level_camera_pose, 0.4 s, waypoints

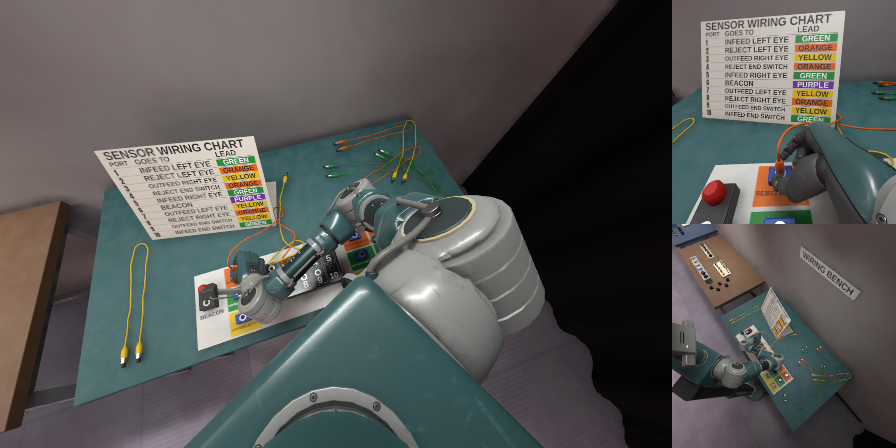R -303 665 175, -63 77 5, 0 -6 100, 11, tips 15 28 124, 15 66 125, 6 43 74, -10 40 66, -21 39 60. Base. Head -44 64. Camera 721, 0 90 44, 100 0 0
R424666294437577505500494600011t500500500i500500500m500500500r500500500l500500500 B500500500 E500500

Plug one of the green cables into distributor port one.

R445638297467590473492526596010t500499500i499500500m500501500 E498500
